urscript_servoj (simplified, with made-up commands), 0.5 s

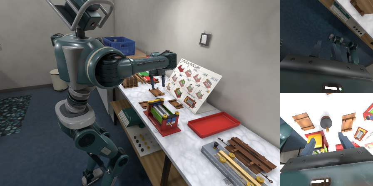R joints 92 14 -103 76 -90 102 -14, 491 -120 134, -11 -39 -91, 96 -26 0, 76. L joints 92 96 -90 139 -89 91 -130, 272 350 174, 1 0 -100, 13 -99 0, 34. Torso joints 401. Base. Camera -242 -773 597, 57 67 -48, 77 -63 4
right: servoj([1.6053, 0.2529, -1.7943, 1.3347, -1.5787, 1.7759, -0.2363])
right: rq_move(78)
left: servoj([1.5989, 1.6768, -1.5696, 2.4241, -1.5549, 1.5883, -2.2665])
left: rq_move(176)
set_torso([0.401])
set_base([0.000, 0.000, 0.0000])

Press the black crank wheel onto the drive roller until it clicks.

right: servoj([1.5272, 0.2265, -1.8352, 1.2733, -1.6325, 1.7057, -0.2487])
left: servoj([1.6010, 1.6773, -1.5674, 2.4246, -1.5516, 1.5906, -2.2663])
